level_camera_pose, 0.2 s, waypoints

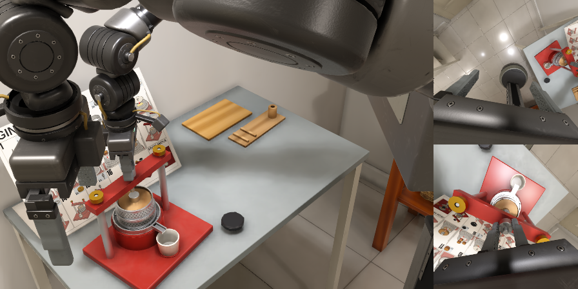R -207 692 815, 0 100 0, 5 0 -100, 27. L -167 391 390, 0 100 0, 1 0 100, 110. Base. Camera 909, -2 61 79, 100 2 0
R448673454500600500505500400027 L458598348500600500501500600110 B500500500

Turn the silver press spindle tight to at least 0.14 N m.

R448673454500600500485500401040 B500500499
